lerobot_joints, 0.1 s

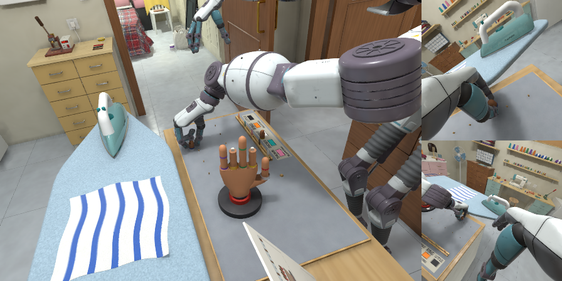R joints 76 76 -42 113 -94 64 -156, 662 -364 267, -6 25 -97, 97 24 0, 119, tips 21 -14 152, 30 130 154, 6 130 154. L joints 105 17 -102 86 42 -71 89, 826 -73 32, 3 1 -100, -99 -12 -3, 7, tips 22 -39 154, 24 -79 155, 9 -54 92. Torso joints 477. Camera 873 660 573, -13 -79 -60, -97 22 -10
{"right_j1.pos": 75.6, "right_j2.pos": 76.0, "right_j3.pos": -42.4, "right_j4.pos": 112.9, "right_j5.pos": -93.7, "right_j6.pos": 63.7, "right_j7.pos": -155.9, "right_grip.pos": 100, "right_thumb_x.pos": 21.4, "right_thumb_y.pos": -13.5, "right_thumb_z.pos": 151.9, "right_index_x.pos": 29.9, "right_index_y.pos": 129.6, "right_index_z.pos": 153.6, "right_middle_x.pos": 5.8, "right_middle_y.pos": 130.2, "right_middle_z.pos": 154.5, "left_j1.pos": 104.9, "left_j2.pos": 17.3, "left_j3.pos": -101.7, "left_j4.pos": 85.6, "left_j5.pos": 42.3, "left_j6.pos": -70.7, "left_j7.pos": 89.4, "left_grip.pos": 6, "left_thumb_x.pos": 21.7, "left_thumb_y.pos": -38.8, "left_thumb_z.pos": 153.6, "left_index_x.pos": 23.5, "left_index_y.pos": -78.6, "left_index_z.pos": 154.8, "left_middle_x.pos": 9.0, "left_middle_y.pos": -54.3, "left_middle_z.pos": 92.3, "t1.pos": 476.9}

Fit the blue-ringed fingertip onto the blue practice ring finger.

{"right_j1.pos": 75.6, "right_j2.pos": 76.0, "right_j3.pos": -42.4, "right_j4.pos": 112.9, "right_j5.pos": -93.7, "right_j6.pos": 63.7, "right_j7.pos": -156.0, "right_grip.pos": 100, "right_thumb_x.pos": 21.3, "right_thumb_y.pos": -13.4, "right_thumb_z.pos": 152.0, "right_index_x.pos": 30.0, "right_index_y.pos": 129.5, "right_index_z.pos": 153.6, "right_middle_x.pos": 5.7, "right_middle_y.pos": 130.2, "right_middle_z.pos": 154.5, "left_j1.pos": 104.8, "left_j2.pos": 17.4, "left_j3.pos": -101.7, "left_j4.pos": 85.6, "left_j5.pos": 42.3, "left_j6.pos": -70.7, "left_j7.pos": 89.4, "left_grip.pos": 1, "left_thumb_x.pos": 21.2, "left_thumb_y.pos": -43.8, "left_thumb_z.pos": 153.0, "left_index_x.pos": 24.0, "left_index_y.pos": -74.2, "left_index_z.pos": 154.8, "left_middle_x.pos": 8.9, "left_middle_y.pos": -54.4, "left_middle_z.pos": 92.4, "t1.pos": 476.8}
